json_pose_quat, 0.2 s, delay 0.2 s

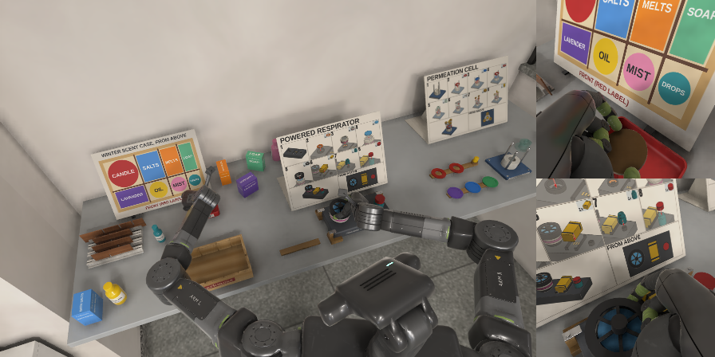R 566 25 94, 24 50 -83, 89 -45 -2, 48, tips 16 3 124, 15 87 122, 6 45 63, -11 43 56, -22 42 51. L 605 567 62, 48 -6 -88, -13 -99 0, 29, tips 16 -17 107, 16 -77 108, 6 -45 65, -10 -42 59, -22 -41 53. Base. Camera -163 139 1053, 66 13 -74, 10 -99 -8
{"right": {"position": [0.566, 0.025, 0.094], "rotation": [0.159, -0.816, -0.499, -0.244], "gripper": 0.048, "thumb": [0.016, 0.003, 0.124], "index": [0.015, 0.087, 0.122], "middle": [0.006, 0.045, 0.063], "ring": [-0.011, 0.043, 0.056], "little": [-0.022, 0.042, 0.051]}, "left": {"position": [0.605, 0.567, 0.062], "rotation": [0.016, 0.967, -0.063, 0.248], "gripper": 0.029, "thumb": [0.016, -0.017, 0.107], "index": [0.016, -0.077, 0.108], "middle": [0.006, -0.045, 0.065], "ring": [-0.010, -0.042, 0.059], "little": [-0.022, -0.041, 0.053]}, "base": [0.000, 0.000, 0.000]}

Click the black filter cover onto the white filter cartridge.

{"right": {"position": [0.565, 0.025, 0.088], "rotation": [0.158, -0.816, -0.499, -0.244], "gripper": 0.033, "thumb": [0.017, 0.027, 0.123], "index": [0.017, 0.066, 0.120], "ring": [-0.011, 0.043, 0.055], "little": [-0.021, 0.042, 0.051]}, "left": {"position": [0.605, 0.567, 0.063], "gripper": 0.013, "thumb": [0.016, -0.022, 0.106], "index": [0.016, -0.072, 0.107], "ring": [-0.011, -0.042, 0.058], "little": [-0.021, -0.040, 0.053]}}
